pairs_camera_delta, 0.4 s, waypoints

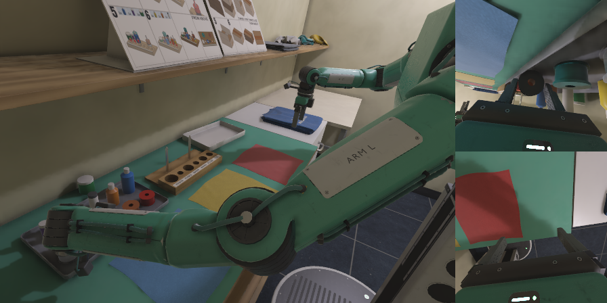R 327 -142 1137, -10 87 48, 49 -37 79, 110. L -292 187 668, 6 21 98, -98 -16 9, 57. Base. Camera 546, 10 -87 -48

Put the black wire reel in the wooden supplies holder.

R: position x=+0 y=+0 z=+0 | L: position x=-13 y=-2 z=+2 | base forward=+0 left=+0 turn_left=+0.0
